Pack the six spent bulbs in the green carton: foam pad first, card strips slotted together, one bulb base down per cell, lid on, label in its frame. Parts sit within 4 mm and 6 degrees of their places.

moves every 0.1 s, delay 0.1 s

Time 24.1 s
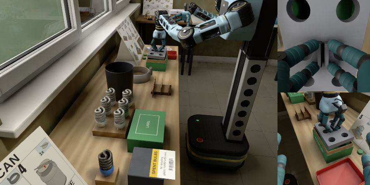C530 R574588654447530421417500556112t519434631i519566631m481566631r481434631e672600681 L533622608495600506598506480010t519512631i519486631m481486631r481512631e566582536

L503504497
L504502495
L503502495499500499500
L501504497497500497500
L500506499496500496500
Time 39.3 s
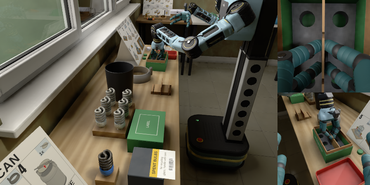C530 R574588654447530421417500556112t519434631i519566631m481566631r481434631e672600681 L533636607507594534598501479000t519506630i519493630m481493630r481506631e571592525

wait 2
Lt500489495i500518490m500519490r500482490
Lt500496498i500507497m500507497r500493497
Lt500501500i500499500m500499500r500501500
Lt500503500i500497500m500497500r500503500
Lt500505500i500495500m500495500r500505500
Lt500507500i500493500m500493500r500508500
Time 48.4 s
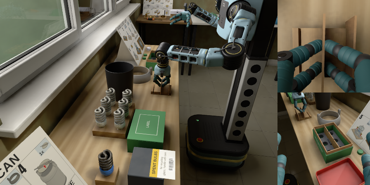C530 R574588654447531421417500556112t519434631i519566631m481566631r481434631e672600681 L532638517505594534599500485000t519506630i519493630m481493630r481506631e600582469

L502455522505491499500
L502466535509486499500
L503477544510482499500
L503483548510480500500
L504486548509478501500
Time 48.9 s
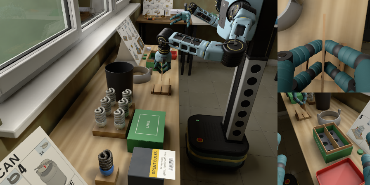C530 R574588654447531421417500556112t519434631i519566631m481566631r481434631e672600681 L532621527500591541600501499000t519506630i519493630m481493630r481506631e599579468

L504488547508477502500
L504488548507477502500
L504489550507477502500
L503490552507477502500
L503491552507477502500
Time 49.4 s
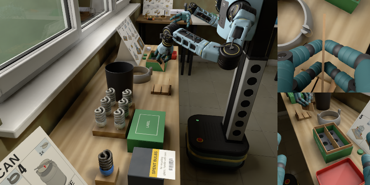C530 R574588654447531421417500556112t519434631i519566631m481566631r481434631e672600681 L533616549482586547594501534000t519506630i519493630m481493630r481506631e597585473

L503492553505476502500
L504494553504476501500
L504496553501476500500
L503498553499477498500
L503500553497477497500
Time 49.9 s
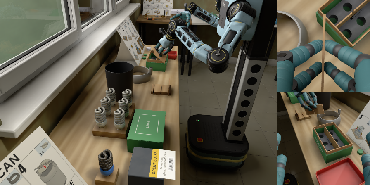C530 R574588654447531421417500556112t519434631i519566631m481566631r481434631e672600681 L533614569467584544579499561000t519506630i519493630m481493630r481506631e590594484

L503502554497477496500
L503503553496476496500
L503504551496476496500e480503567
L503505549496477495500e484499566
L503506549496477495500e488495565
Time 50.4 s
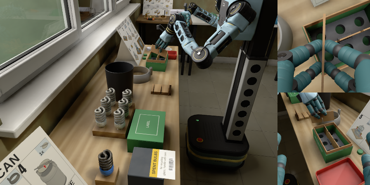C530 R574588654447531421417500556112t519434631i519566631m481566631r481434631e672600681 L534615591461588527555499584000t519506630i519493630m481493630r481506631e580600511

L503507549496478493500
L503507549496480492500
L503507541497484492500
L503506530498488494500t500488494
L502504516499493496500
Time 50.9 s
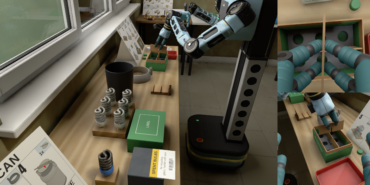C530 R574588654447530421417500556112t519434631i519566631m481566631r481434631e672600681 L534618611464593510527500596000t519506630i519493630m481493630r481506631e577596538

hold
L501500501
hold
hold
hold
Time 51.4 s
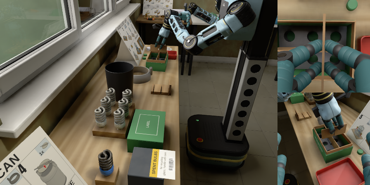C530 R574588654447530421417500556112t519434631i519566631m481566631r481434631e672600681 L535619615467594507521500598000t519506630i519493630m481493630r481506631e577594544

L501501499500499502500
L501503499500499504500
L502505500500498506500
L502506500500498506500
L502507500
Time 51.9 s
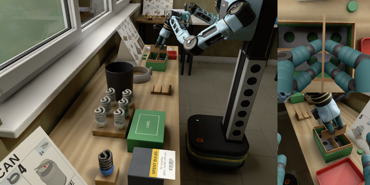C530 R574588654447530421417500556112t519434631i519566631m481566631r481434631e672600681 L535620615463593506519501598000t519506630i519493630m481493630r481506631e578595543

L501507499
L502506499
L503504498
L503503498500500498500
L501504499499500496500
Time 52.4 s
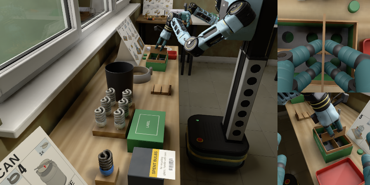C530 R574588654447530421417500556112t519434631i519566631m481566631r481434631e672600681 L535623615461592506518502598000t519506630i519493630m481493630r481506631e579597543

L499505499499500495500
L498506500499500495500t500489495i500521487
L499506500
L500506499
L501507499
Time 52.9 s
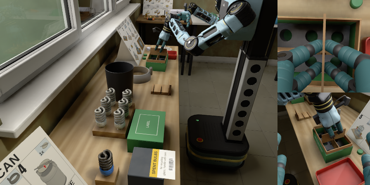C530 R574588654447530421417500556112t519434631i519566631m481566631r481434631e672600681 L535626616466594505518502598000t519507630i519493630m481493630r481506631e579596544

L500507499
L500507499
L500507499
L501507499
L501507499
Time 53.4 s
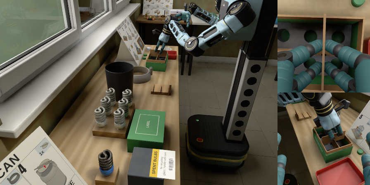C530 R574588654447530421417500556112t519434631i519566631m481566631r481434631e672600681 L535629616466594505518502598000t519507630i519493630m481493630r481506631e580597544

L501507499
L501507499e499500497
L501507499
L501506499
L501507499
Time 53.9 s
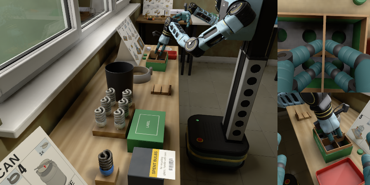C530 R574588654447530421417500556112t519434631i519566631m481566631r481434631e672600681 L535632616466594505518502598000t519507630i519493630m481493630r481506631e580597543

L501507498
L501507498
L501506499
L500506499
L500505499
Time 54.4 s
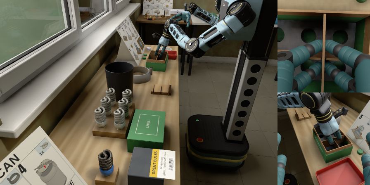C530 R574588654447530421417500556112t519434631i519566631m481566631r481434631e672600681 L535635615466594505518502598000t519507630i519493630m481493630r481506631e580598543

L501504499
L501503499
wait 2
Lt500491496i500516491m500517491r500483490
Lt500497499i500506498m500506498r500494498
Lt500501500i500499500m500499500r500501500
Lt500503500i500497500m500497500r500503500
Lt500505500i500495500m500495500r500505500
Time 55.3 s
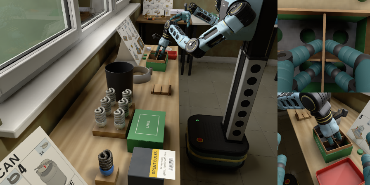C530 R574588654447530421417500556112t519434631i519566631m481566631r481434631e672600681 L535636616466594505518502598000t519508630i519492630m481492631r481507631e581599543

Lt500507500i500494500m500494500r500508500
Lt500505501
Lr500504500
Lm500499500
hold
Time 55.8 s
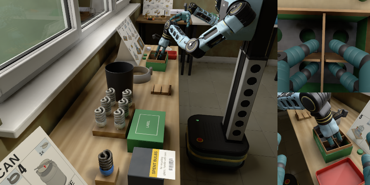C530 R574588654447530421417500556112t519434631i519566631m481566631r481434631e672600681 L535636616466594505518502598013t519515631i519485631m481485631r481515631e581599543

hold
hold
hold
L500499498
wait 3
L501486499
L501472497500501501500
L502462490501504503500
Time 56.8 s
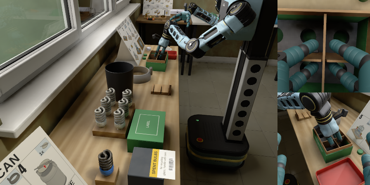C530 R574588654447530421417500556112t519434631i519566631m481566631r481434631e672600681 L535636615466594505518502598013t519515631i519485631m481485631r481515631e580599543

L502461480502508505500
L504469465504513508500e494506456
L505480453505517510500e500510438
L505490449506519510500e506510428
L505496451507520509500
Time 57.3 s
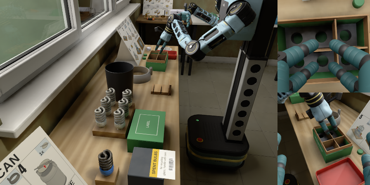C530 R574588654447530421417500556112t519434631i519566631m481566631r481434631e672600681 L535622606459590513531500595013t519515631i519485631m481485631r481515631e578600530

L505499454508521509500
L505501454508522509500
L505502452508522508500
L505503450508522508500
L505503449508522508500
